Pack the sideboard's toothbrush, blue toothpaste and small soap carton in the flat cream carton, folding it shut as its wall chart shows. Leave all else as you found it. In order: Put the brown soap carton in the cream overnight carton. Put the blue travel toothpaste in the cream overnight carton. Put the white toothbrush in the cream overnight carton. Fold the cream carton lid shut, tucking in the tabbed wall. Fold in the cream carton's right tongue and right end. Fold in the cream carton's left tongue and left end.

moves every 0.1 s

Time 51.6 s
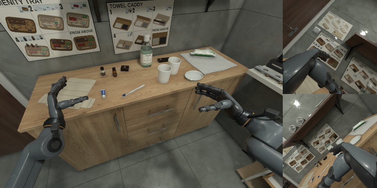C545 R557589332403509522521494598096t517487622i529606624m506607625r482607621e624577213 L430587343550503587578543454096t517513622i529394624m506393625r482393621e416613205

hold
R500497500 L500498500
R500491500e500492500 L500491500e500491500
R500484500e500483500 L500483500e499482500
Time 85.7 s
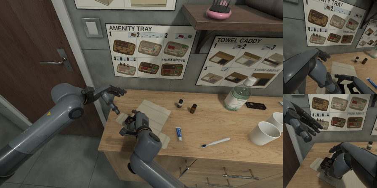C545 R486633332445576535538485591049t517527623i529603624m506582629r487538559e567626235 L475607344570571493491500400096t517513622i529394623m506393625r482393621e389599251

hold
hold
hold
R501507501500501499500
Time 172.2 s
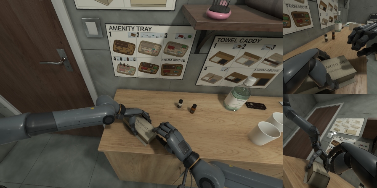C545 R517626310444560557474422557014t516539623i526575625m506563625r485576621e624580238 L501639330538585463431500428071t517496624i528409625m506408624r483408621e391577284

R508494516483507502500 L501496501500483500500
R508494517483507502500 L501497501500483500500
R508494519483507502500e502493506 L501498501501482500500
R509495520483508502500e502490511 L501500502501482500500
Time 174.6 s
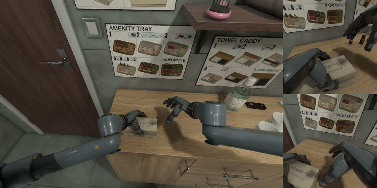C545 R530621337447585506510499600091t517492624i529602625m506598626r483599622e624557257 L502639333553585495490500400071t517496624i528409625m506408625r483408621e396603264

Rr499508499
hold
hold
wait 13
Lt500478499i500511500r499503500
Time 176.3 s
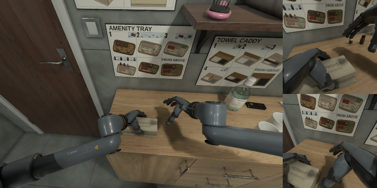C545 R530621337447585506510499600096t517487622i529606623m506607625r482607621e624557257 L502639333553585495490500400071t517496624i528409625m506408625r483408621e396603264

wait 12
Lt502478499i500511501r499504500
Li500511501r499504500
Li500511501r499504500
Li500511500r499504500
Lt501484500i500508500m500505500r499503500
Lt500495500i500503500m500502500r500501500
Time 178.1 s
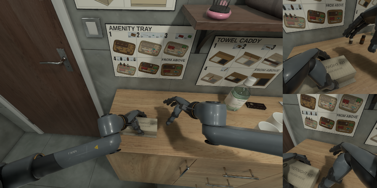C545 R530621337447585506510499600096t517487622i529606623m506607625r482607621e624557257 L502639333553585495490500400072t517497624i528409625m506408625r483408621e396603264

Lt500501500i500499500m500499500r500499500
Lt500501500i500499500m500498500r500498500
Lt500501500i500498500m500498500r500497500
Lt500501500i500497500m500497500r500497500
Lt500507500i501494500m500494500r499494500
Lt500511500i501491500m500491500r499493500
Lr499492500
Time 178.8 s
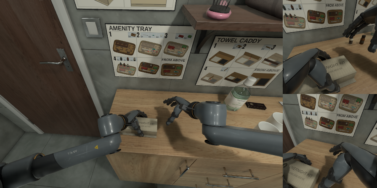C545 R530621337447585506510499600096t517487622i529606623m506607625r482607621e624557257 L502639333553585495490500400088t516505623i528401625m506400625r483401621e396603264

Lr499492499
Lr499493499
Lr500499500
Lr500503501
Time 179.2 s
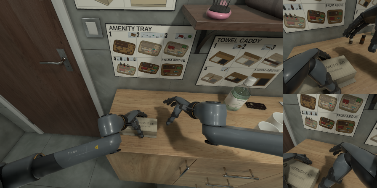C545 R530621337447585506510499600096t517487622i529606623m506607625r482607621e624557257 L502639333553585495490500400096t516510623i529397625m506397625r482393620e396603264

hold
Lr500503500
hold
R497500500 L499498500r500501500
R484501498 L494488501e492489504
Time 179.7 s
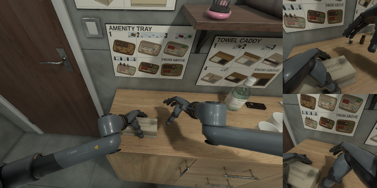C545 R530621337447585506510499600096t517487622i529606623m506607625r482607621e623558258 L502639333553585495490500400096t516510623i529397625m506397625r482397621e396602264

R470502496e490514520 L486477501
R460503495e485518527 L474475502504502500500
R456503495 L463480502507505500500
R454503494 L453488502511507499500
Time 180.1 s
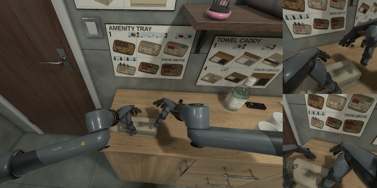C545 R515623335447585506510499600096t517487622i529606623m506607625r482607621e618565268 L492630334553585498487505401096t516510623i529397625m506397625r482397621e386591261

R454503493499501500500 L447494502514508498500
R456503493e472520529 L445497501515509498500
R460504494500500500500e472517525 L446498501515510499500
R472509497e479515516 L447498502515509499500
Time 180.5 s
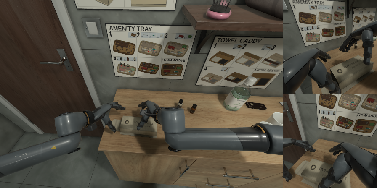C545 R496624333447585505510500599096t517487622i529606623m506607625r482607621e606575280 L469627335555583509475527407096t516510623i529397625m506397625r482397621e375574246

R486514498 L450499502513508499500
R496511499 L458499502511507499500
R499503499 L469499502508505499500
R500500500 L483500501505503499500
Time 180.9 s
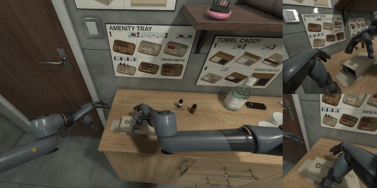C545 R492628332447585505510500599096t517487622i529606623m506607625r482607621e603578282 L451626336557580517466542416096t516510623i529397625m506397625r482397621e373567237

L493501500
L499501500
hold
hold
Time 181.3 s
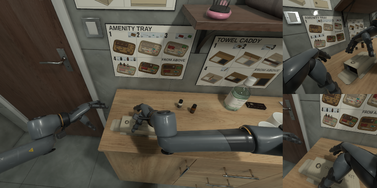C545 R492628332447585505510500599096t517487622i529606623m506607625r482607621e603578282 L449626336558580518465544417096t516510623i529397625m506397625r482397621e373568236

hold
Lt500495501i500498499m500505500r500504500
Lt498491501i500504501m500509500r501509502
Lt498477503i499509502m500509501r501509501
Lt496480502i499509502m500508501r501509501
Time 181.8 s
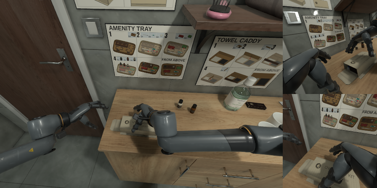C545 R492628332447585505510500599096t517487622i529606623m506607625r482607621e603578282 L450626336558580518465544417080t515499624i528401625m506405625r483405622e373568236

Lt498481501i499509502m500507501r501509501
Lt501481500i499507501m500507501r501509500
Lt503482499m500507500r501509500
Lt503483498m500507500r501508500
